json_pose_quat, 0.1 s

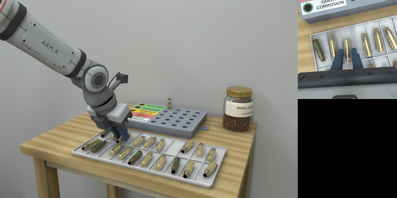R 467 189 24, 43 25 -87, 51 -86 0, 19. Camera 208 -501 355, 43 86 -29, 89 -45 0
{"arm": {"position": [0.467, 0.189, 0.024], "rotation": [0.067, -0.932, -0.256, -0.249], "gripper": 0.019}}

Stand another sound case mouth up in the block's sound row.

{"arm": {"rotation": [0.070, -0.931, -0.255, -0.251], "gripper": 0.009}}
